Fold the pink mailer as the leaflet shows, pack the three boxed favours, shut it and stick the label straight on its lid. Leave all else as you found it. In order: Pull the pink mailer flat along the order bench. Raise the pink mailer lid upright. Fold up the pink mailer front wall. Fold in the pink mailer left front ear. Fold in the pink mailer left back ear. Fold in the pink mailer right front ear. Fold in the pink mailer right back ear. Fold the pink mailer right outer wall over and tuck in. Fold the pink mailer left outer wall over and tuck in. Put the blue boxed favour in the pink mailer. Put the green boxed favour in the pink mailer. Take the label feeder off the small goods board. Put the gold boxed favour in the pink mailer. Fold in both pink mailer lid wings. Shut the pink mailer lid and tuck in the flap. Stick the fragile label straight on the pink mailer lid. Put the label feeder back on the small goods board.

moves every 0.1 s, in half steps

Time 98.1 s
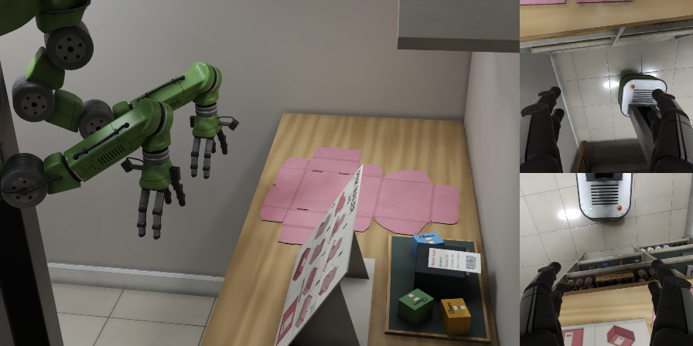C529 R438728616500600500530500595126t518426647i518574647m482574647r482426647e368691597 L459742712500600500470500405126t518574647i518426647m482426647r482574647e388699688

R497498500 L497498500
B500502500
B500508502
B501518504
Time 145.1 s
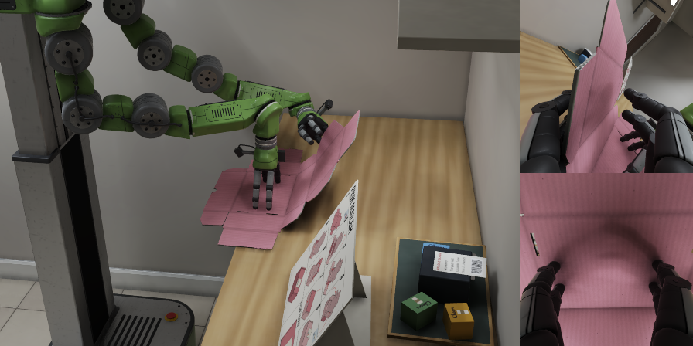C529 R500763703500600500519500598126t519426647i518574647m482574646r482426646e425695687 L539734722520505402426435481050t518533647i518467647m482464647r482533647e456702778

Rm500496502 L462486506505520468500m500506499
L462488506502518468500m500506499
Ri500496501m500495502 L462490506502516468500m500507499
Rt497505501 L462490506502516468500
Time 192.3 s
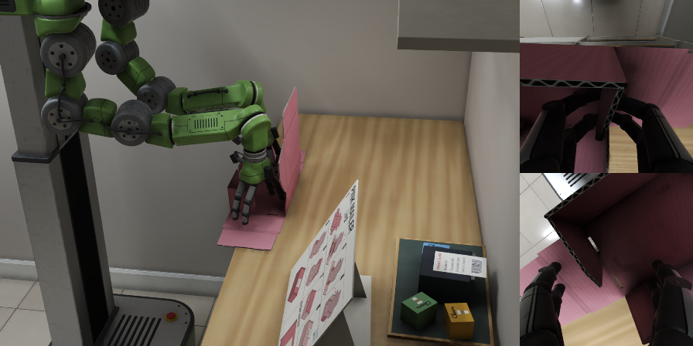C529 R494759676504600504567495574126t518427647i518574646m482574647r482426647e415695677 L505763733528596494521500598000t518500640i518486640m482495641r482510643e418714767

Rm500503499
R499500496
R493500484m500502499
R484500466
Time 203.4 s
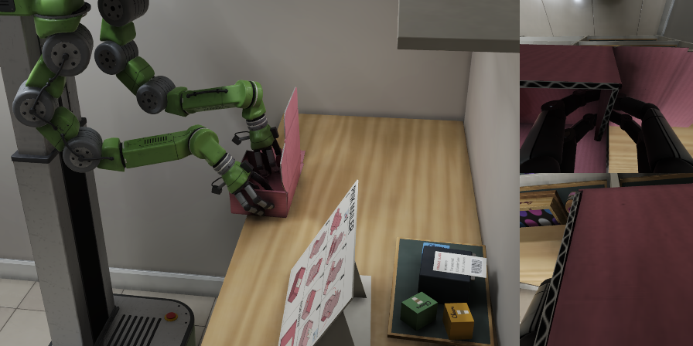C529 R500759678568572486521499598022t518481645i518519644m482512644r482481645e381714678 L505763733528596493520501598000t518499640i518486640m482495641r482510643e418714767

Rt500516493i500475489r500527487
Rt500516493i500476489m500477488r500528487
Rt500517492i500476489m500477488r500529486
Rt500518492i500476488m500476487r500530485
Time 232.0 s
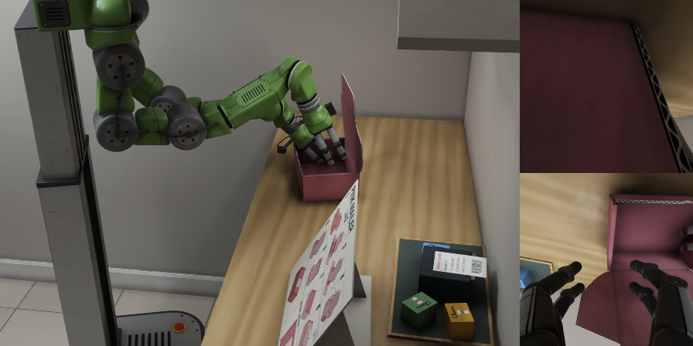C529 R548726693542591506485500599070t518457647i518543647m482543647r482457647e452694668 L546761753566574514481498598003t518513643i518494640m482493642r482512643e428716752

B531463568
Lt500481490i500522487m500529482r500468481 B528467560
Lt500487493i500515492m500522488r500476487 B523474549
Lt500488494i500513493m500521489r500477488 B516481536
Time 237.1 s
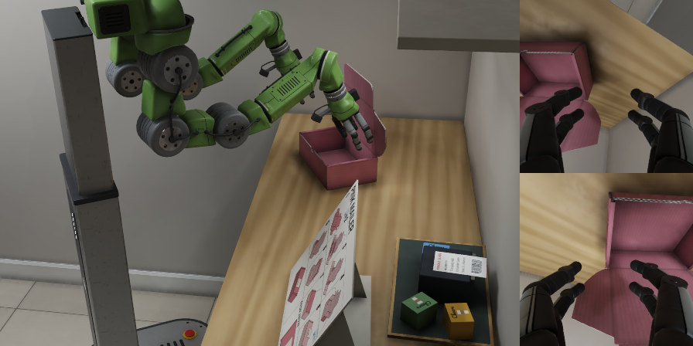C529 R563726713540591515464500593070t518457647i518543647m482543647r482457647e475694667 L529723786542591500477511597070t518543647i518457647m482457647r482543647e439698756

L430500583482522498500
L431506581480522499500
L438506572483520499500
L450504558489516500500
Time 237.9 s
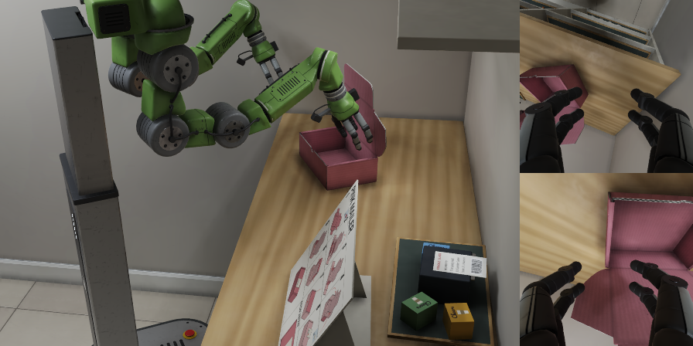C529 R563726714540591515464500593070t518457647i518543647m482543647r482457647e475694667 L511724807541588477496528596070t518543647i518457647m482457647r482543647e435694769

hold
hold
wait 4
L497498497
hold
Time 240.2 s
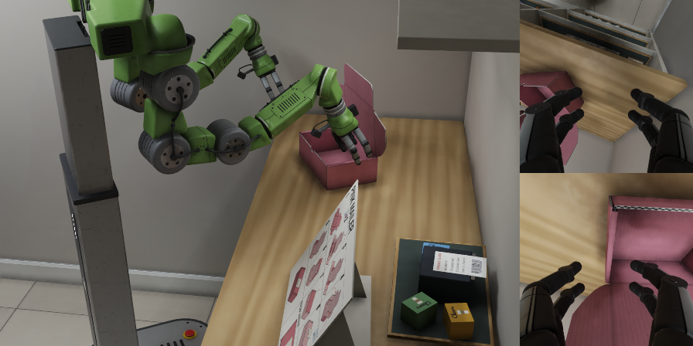C529 R563738714540591515464500593070t518457647i518543647m482543647r482457647e475706667 L511736807541588477496527596070t518543647i518457647m482457647r482543647e435706769

R508496456496486504500t500496500i500505500m500504500r500495500
R520492416491470511500t500490500i500510500m500510500r500490500
R526490393490464512500t500485500i500515500m500515500r500485500
R526490393490464512500t500483500i500517500m500517500r500483500
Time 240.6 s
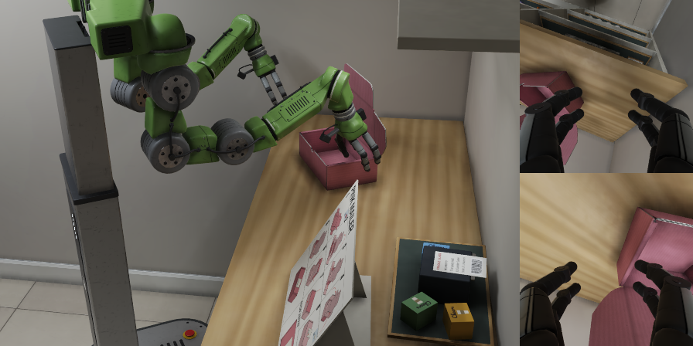C529 R566737700532593516449502586088t518447647i518552647m482552647r482448647e478704663 L511736807541588477496527596070t518543647i518457647m482457647r482543647e435706769

R523490396488464514500t500481500i500518500m500518500r500482500
R523490399488464514500t500486500i500517499m500516499r500483499
R523492399488464514500
R524496397488464514500t500495500m500505500
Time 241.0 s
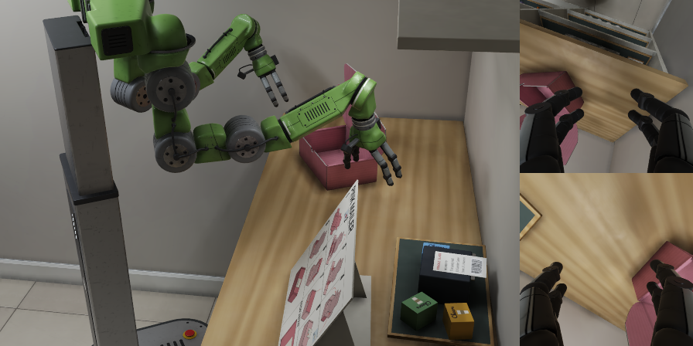C529 R571735679518597516428502570126t518428647i518573646m482572646r482427646e487698657 L511736807541588477496527596070t518543647i518457647m482457647r482543647e435706769

R523504399488466514500t500498500i500501500r500499500
R523512399488466511500
R521516400488466511500
R521516400488464511500
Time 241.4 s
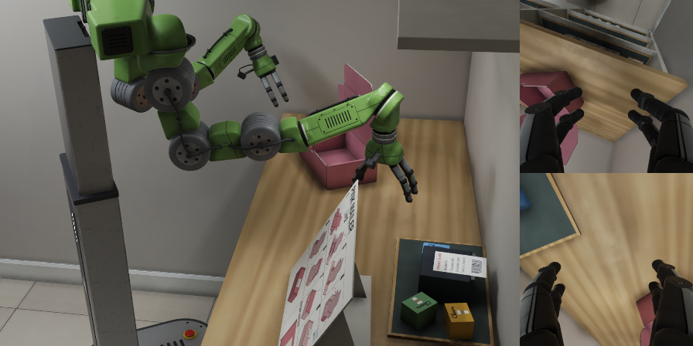C529 R575737660507599512414500552126t518426647i518574646m482575647r482426646e497694650 L511736807541588477496527596070t518543647i518457647m482457647r482543647e435706769

R521514400488464511500
R521514403488466511500
R518512420490472510500
R512508442493480507500
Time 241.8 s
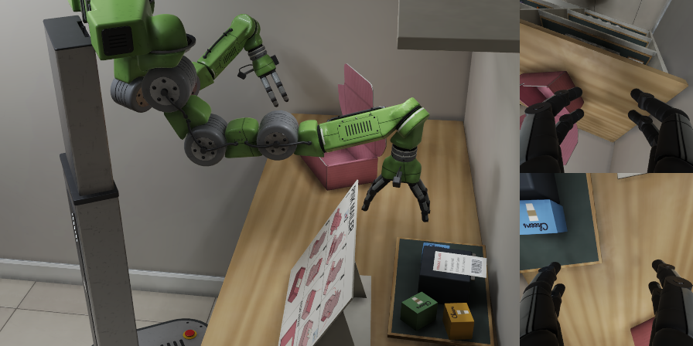C529 R581741638494600504404494527126t518426647i518574646m482574647r482426646e508690643 L511736807541588477496527596070t518543647i518457647m482457647r482543647e435706769

R504504469494490503500
hold
hold
hold
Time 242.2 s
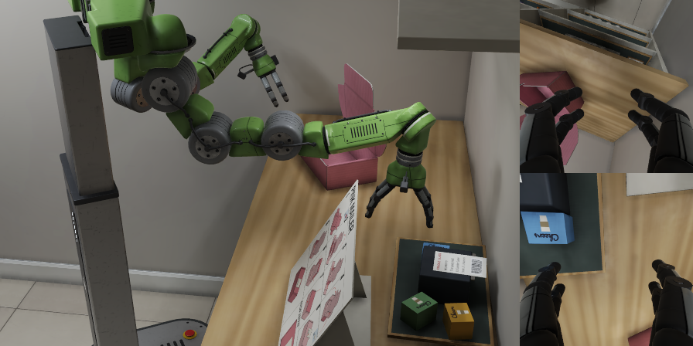C529 R581741634493600502403493522126t518426647i518574646m482574647r482426646e509689642 L511736807541588477496527596070t518543647i518457647m482457647r482543647e435706769

hold
hold
R506532497500498500500
R512564492
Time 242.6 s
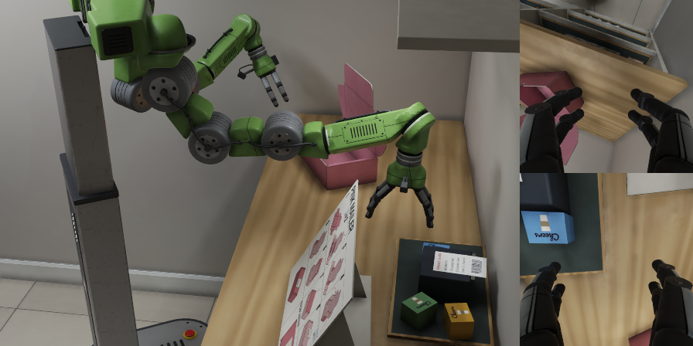C529 R582743634493600502403493522126t518426647i518574646m482574647r482426646e510690642 L511736807541588477496527596070t518543647i518457647m482457647r482543647e435706769

R513580490500498500500
R512572492
R506554495
R501534499
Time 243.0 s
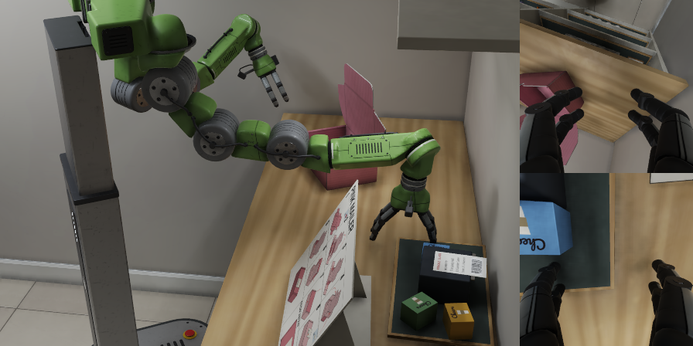C529 R585758632492600502403492521126t518426647i518574646m482574647r482426646e512695641 L511736807541588477496527596070t518543647i518457647m482457647r482543647e435706769

R497526500
R496524501
R494526500
R496528501
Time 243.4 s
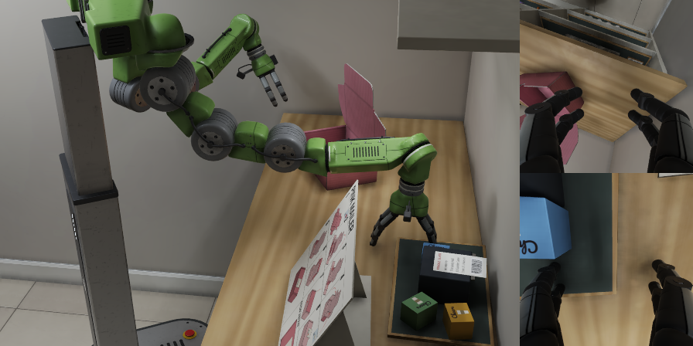C529 R585761632495600501402495521126t518426647i518574646m482574647r482426646e512698641 L510735807542588477496527596070t518543647i518457647m482457647r482543647e435706769

R497526508503498506500
R497526514
R498524524
R498524535
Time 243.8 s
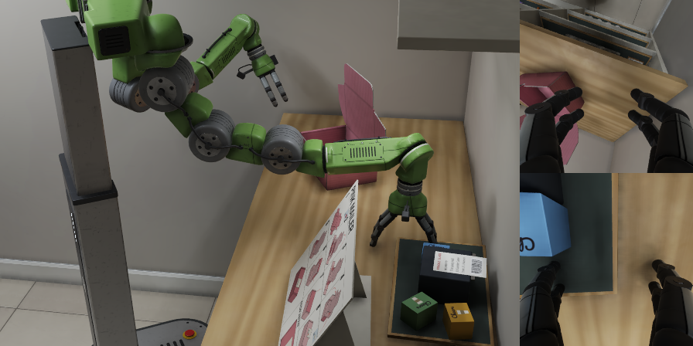C529 R585762634498600500403498522126t520425646i518574646m482574647r482425646e510699642 L511735807542588477496527596070t518543647i518457647m482457647r482543647e435706769

R497522538t497501500r500501501
R493520534t497503501r500503502
R492520524t497505502r500505503
Rt497506503r500507503
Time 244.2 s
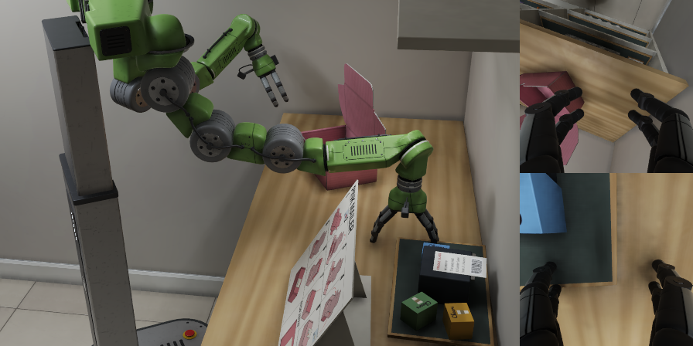C529 R586762638498600500403498523126t520421644i518574646m482574647r482421645e510699644 L511736807541588477496527596070t518543647i518457647m482457647r482543647e435706769

Rt496508503r500509504
Rr500510504
Rt496509504r500511504
Rt497510504r500511504
R490520512t497510504r500512504
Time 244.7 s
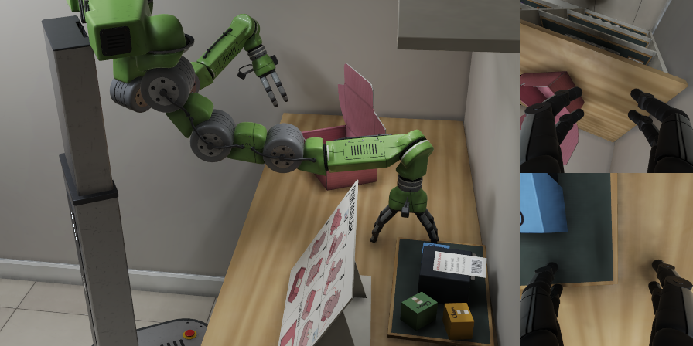C529 R586762638498600500403498523126t519423645i518574646m482574647r482423645e511699645 L511736807541588477496527596070t518543647i518457647m482457647r482543647e435706769

Rt497511504r500512504
R490518512
R488508511t497512504r500512505
R488496511r500512505
R487488501r500511504
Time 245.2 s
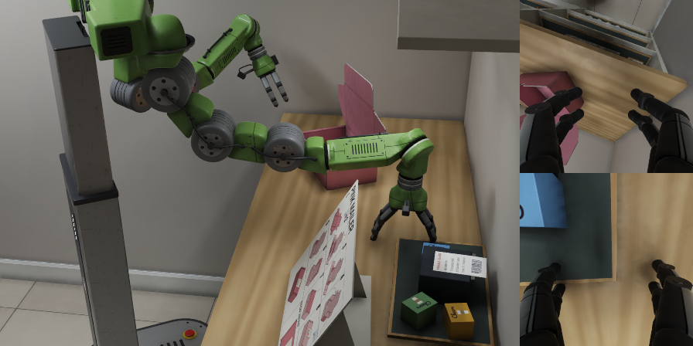C529 R586761640497600501402497522126t517427647i518574646m482574647r482428647e511698645 L511736807541588477496527596070t518543647i518457647m482457647r482543647e435706769

R489484491502496511500
R488486478502498511500r500496498
R488488467502500511500t501500500r500493497
R488492464504500510500t502493498r500492497
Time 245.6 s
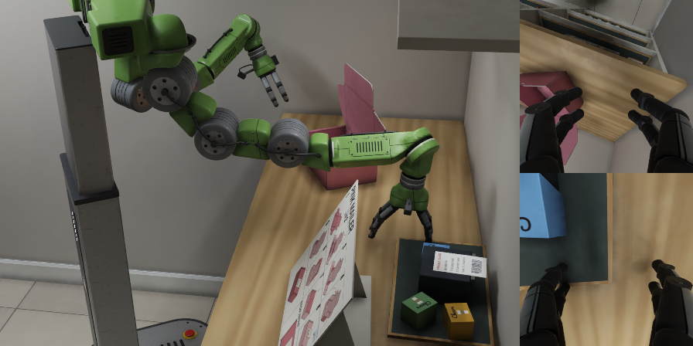C529 R584759636490599502403490521124t516435649i518574646m482574647r482431648e513694643 L511736807541588477496527596070t518543647i518457647m482457647r482543647e434706769

R490492466503500509500t502492497
R492500477501500507500t502494498
R495510489t501497499
R496516496
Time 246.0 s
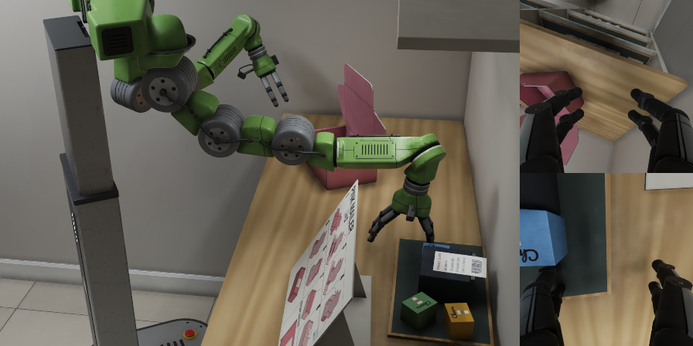C529 R583759631485599503403485520126t518427647i518574646m482574647r482427647e516691639 L511736807541588477496527596070t518543647i518457647m482457647r482543647e435706769

R494522500
R494530500
R496536498t501498499
R496544498r500499500
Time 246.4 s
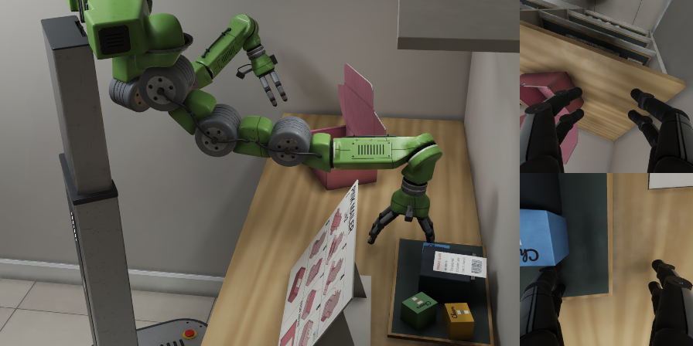C529 R583759631489599502403489521126t518429647i518574646m482574647r482427647e515693640 L510735807542588477496527596070t518543647i518457647m482457647r482543647e435706769

R493550498t501496499
R490552498
R492554500t501493498
R491552505t501492498
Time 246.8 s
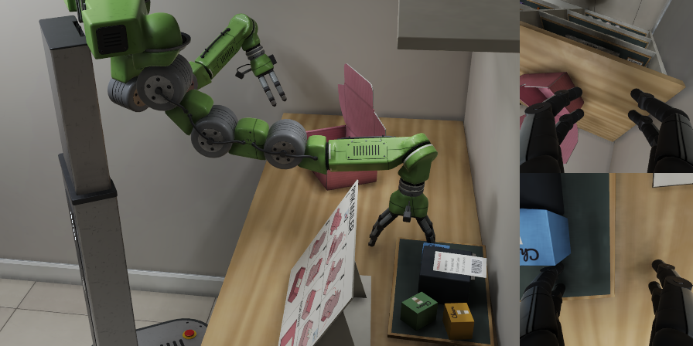C529 R584760631493600500402493521126t518430648i518574646m482574647r482426647e513696640 L510735807542588477496528596070t518543647i518457647m482457647r482543647e435706769

R491552514t501491497
R492550524t501491497
R495550532t500491497
R496548539t498491497
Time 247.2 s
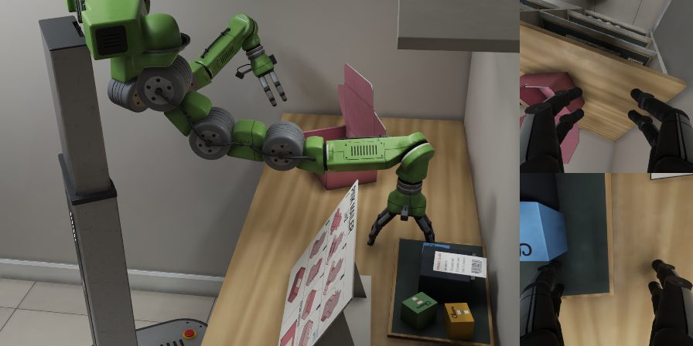C529 R583761632495600499403495523126t521428647i518574646m482574647r482424646e512697642 L510735807542588477496527596070t518543647i518457647m482457647r482543647e435706769

R496548545t498492498
R493544542t497498499r500506502
R492540538t497502501r500509504
R491540531t496506503r500513506
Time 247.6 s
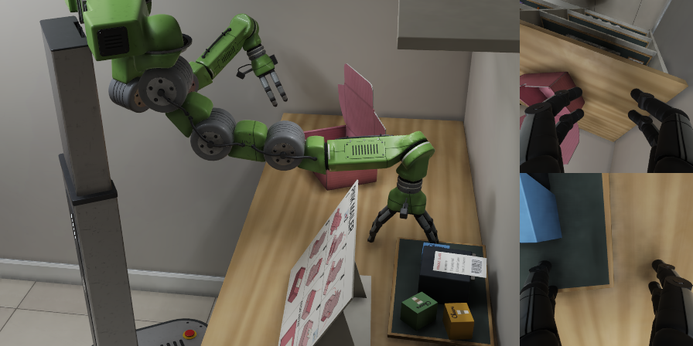C529 R584762638494600501403494526126t522416642i518574646m482574647r482416642e512697644 L510735806542588477496527596070t518543647i518457647m482457647r482543647e435706769

Rt495509505r500516507
R487538521t495511506r500518508
Rt494514506r500520508
Rt494516507r500522509
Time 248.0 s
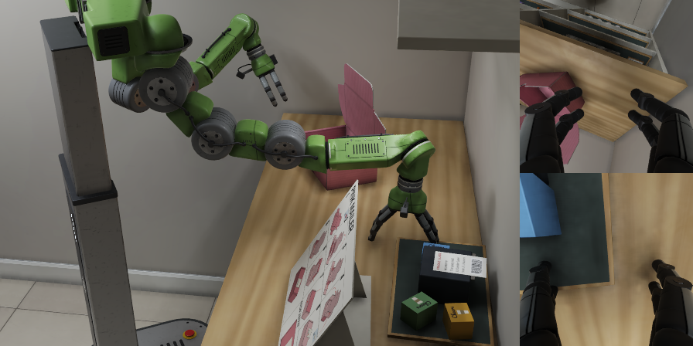C529 R585762638494600501404494526126t522416642i518574646m482574647r482417642e513697644 L510735806542588477496527596070t518543647i518457647m482457647r482543647e435706769

Rt494517507r500523509
Rt493518507r500524509
R484540521508486523500t493520506r500526509
Rt493521506r500527509
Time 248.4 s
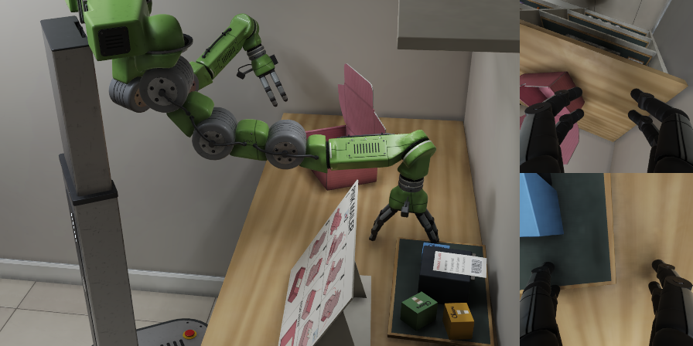C529 R586761638495600500404495526126t519419644i518574646m482574647r482420644e513696644 L510735806542588477496527596070t518543647i518457647m482457647r482543647e435706769

Rt494521506r500527509
R478540518t498516504i500497500m500497500r500519506
R475526494507488519500t501514502i500491500m500491499r500516502e509498492
R473508468507490513500t501516502i500488500m500489500r500516502
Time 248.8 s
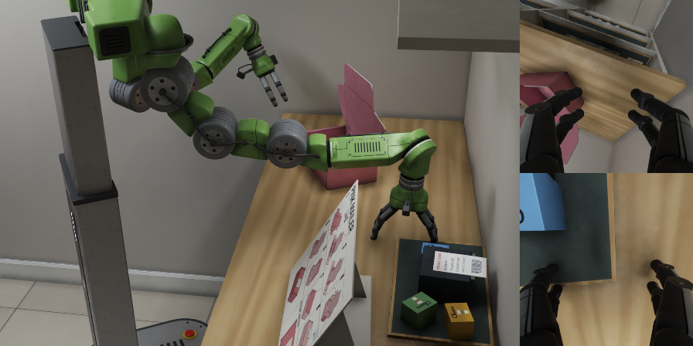C529 R585761639495600501403495524126t517423644i518570647m482570647r482422644e512697644 L511736807542588477496527596070t518543647i518457647m482457647r482543647e435706769

R476482454503492509500t501517503i500488500m500489500r500517503
R482456454501496504500t501514502i500488500m500489500r500517502
R494430467500498497500t501508501i500488500m500489500r500513501
R505424473499500493500i500490500m500489500r500511500
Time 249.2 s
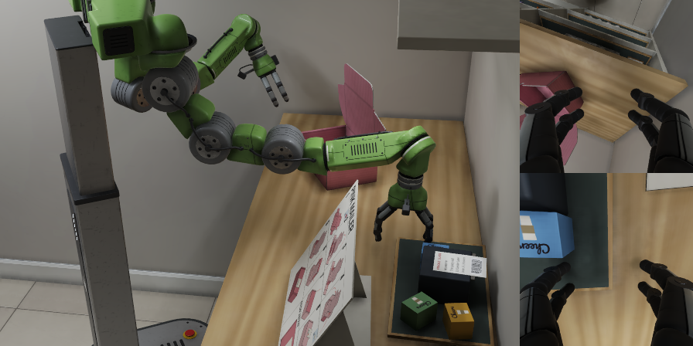C529 R583755631495600501402495521100t518441647i518556647m482557647r482441647e509697641 L511736807541588477496527596070t518543647i518457647m482457647r482543647e434706769

R525438465498504489500t500504500i500495500m500496500r500504500
R544454450498506489500t500506500i500497500m500496500r500504500
R554464441496506487500t500508500r500504500
R554466438498506486500t500511500i500478498m500479498r500521498
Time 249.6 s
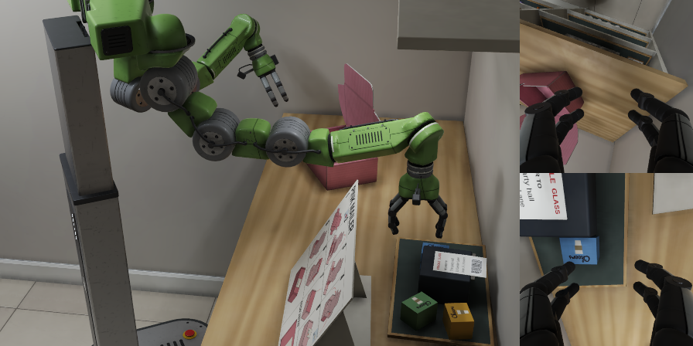C529 R591743621504600499403504524084t518449647i518549647m482550647r482450647e514690636 L511736807541588477496527596070t518543647i518457647m482457647r482543647e435706769

R546468443498506486500t500499500i500499500m500499500r500501500
R534472454496504487500t500499500i500502500m500501500r500499500
R518484475t500499499i500510500m500509500r500492500
R506492492i500505500
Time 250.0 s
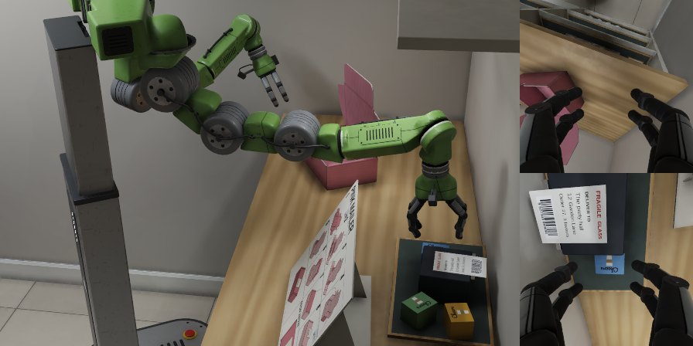C529 R600738611511599497404511527078t518451647i518545647m482546647r482454647e518684631 L511735806541588477496527596070t518543647i518457647m482457647r482543647e434706769

hold
hold
R497500503
hold
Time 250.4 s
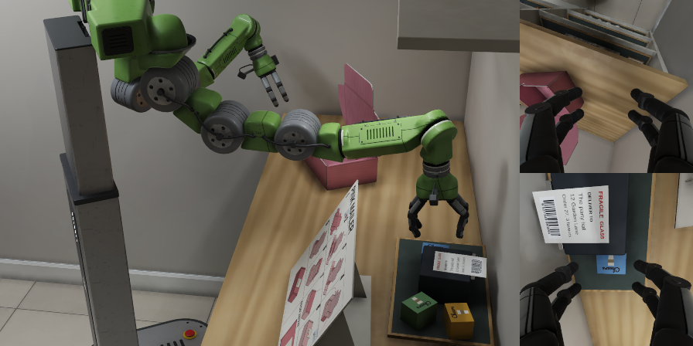C529 R600738611511599497404512527080t518452646i518548647m482548646r482452646e518684631 L511736807541588477496527596070t518543647i518457647m482457647r482543647e435706769

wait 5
R496498501
hold
hold
hold
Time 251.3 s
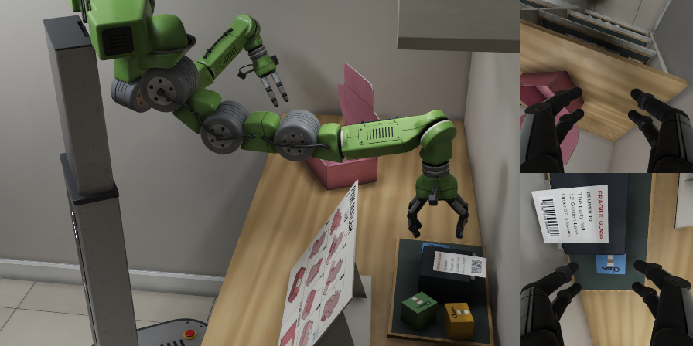C529 R600738611512599497404512527080t518452646i518548647m482548646r482452646e518684631 L511736807541588477496527596070t518543647i518457647m482457647r482543647e435706769

R497522503
R496548504
R493562504
R494558503501502499500
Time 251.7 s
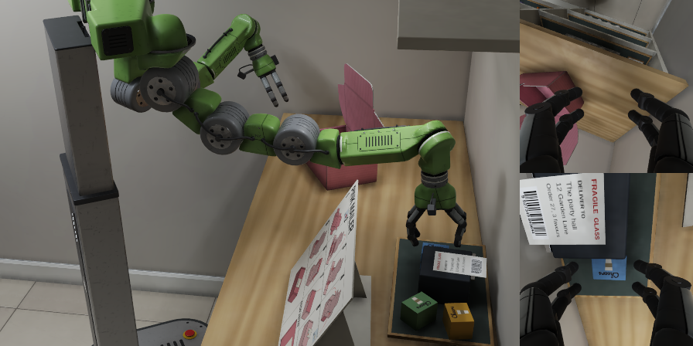C529 R600744612511599497404512527080t518452646i518548647m482548646r482452646e517688632 L511736807541588477496527596070t518543647i518457647m482457647r482543647e435706769

R494546503
R496534501
R496526501499500499500
R496522501
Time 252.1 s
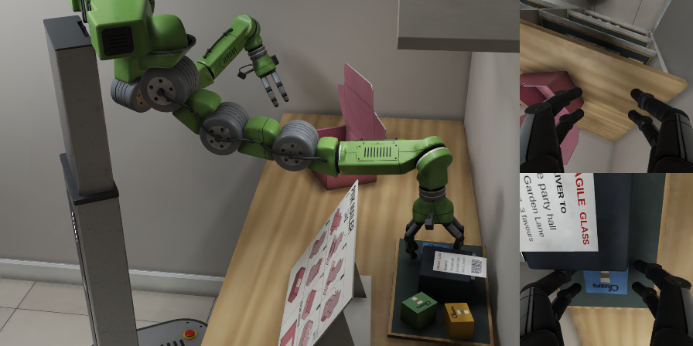C529 R599754612512599498405512527080t518452646i518548647m482548646r482452646e517691632 L511736807541588477496527596070t518543647i518457647m482457647r482543647e435706769

R496514501
hold
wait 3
Rt500504500i500497500m500497500r500503500
Rt500506500i500495500m500495500r500505500
